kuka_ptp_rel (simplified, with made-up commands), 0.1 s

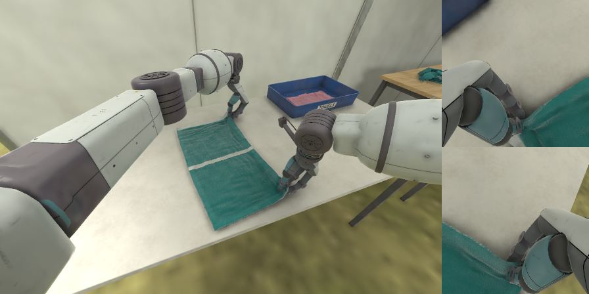R joints 127 31 -111 111 81 -76 126, 635 -4 38, -33 33 -88, 64 -61 -47, 0, tips 21 49 153, 31 69 155, 5 67 154. L joints 112 22 -81 27 87 -78 -39, 959 335 37, -34 32 -88, -64 61 47, 0, tips 22 -53 151, 31 -69 154, 6 -66 153. Torso joints 393. Base. Head 26 43. Camera 225 36 548, 66 32 -68, 44 -90 0

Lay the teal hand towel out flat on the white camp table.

R: PTP_REL {A1 -0.07, A2 -0.11, A3 -0.12, A4 -0.06, A5 -0.21, A6 -0.11, A7 0.34}
R: SET_thumb({thumb_x 0.0, thumb_y -2.7, thumb_z 0.8})
R: SET_index({index_x 1.0, index_y 2.3, index_z 1.0})
R: SET_middle({middle_x 0.0, middle_y 1.6, middle_z 0.4})
L: PTP_REL {A1 -0.09, A2 -0.15, A3 0.05, A4 -0.29, A5 -0.03, A6 0.09, A7 -0.16}
L: SET_thumb({thumb_x -0.3, thumb_y 2.0, thumb_z 0.9})
L: SET_index({index_x -0.4, index_y -2.0, index_z 0.5})
L: SET_middle({middle_x 0.5, middle_y -0.3, middle_z 1.0})
